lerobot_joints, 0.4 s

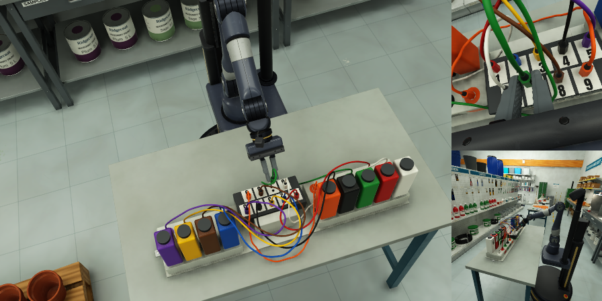R joints 4 7 106 7 23 -10, 527 -19 162, 70 0 -71, 1 -100 0, 15. Torso joints 378. Base. Camera 1222 -237 1443, -55 7 -83, 27 96 -10
{"j1.pos": 3.6, "j2.pos": 6.6, "j3.pos": 106.1, "j4.pos": 7.0, "j5.pos": 22.9, "j6.pos": -9.6, "grip.pos": 14, "t1.pos": 378.1, "forward.pos": 0.0, "left.pos": 0.0, "turn_left.pos": 0.0}

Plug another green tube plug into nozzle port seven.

{"j1.pos": 3.6, "j2.pos": 8.0, "j3.pos": 105.7, "j4.pos": 7.2, "j5.pos": 22.0, "j6.pos": -9.8, "grip.pos": 0, "t1.pos": 378.1, "forward.pos": 0.0, "left.pos": 0.0, "turn_left.pos": 0.0}
